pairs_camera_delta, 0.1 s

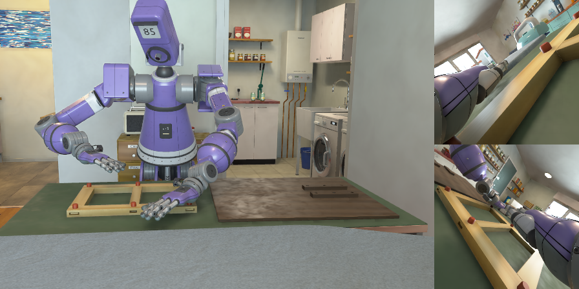R -351 131 1299, 33 93 -19, 62 -36 -70, 30, tips 55 104 74, 27 143 97, 4 153 102, -17 145 98. L -140 231 1074, -22 93 -29, 39 36 85, 30, tips 55 -104 74, 27 -144 97, 4 -154 102, -17 -145 98. Base. Camera 1243, 1 -99 -17

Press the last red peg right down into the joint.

R: position x=+0 y=+1 z=-1 rotation rx=+0.1 ry=+0.0 rz=+0.0 grip=+1 middle middle_x=+0 middle_y=-1 middle_z=+1 ring ring_x=+0 ring_y=+0 ring_z=+0 | L: position x=-1 y=+18 z=+3 rotation rx=-2.2 ry=-0.4 rz=+2.0 grip=+1 thumb thumb_x=+0 thumb_y=+0 thumb_z=+0 index index_x=+0 index_y=+0 index_z=+0 ring ring_x=+0 ring_y=+1 ring_z=+0 | base forward=+0 left=+0 turn_left=+0.0
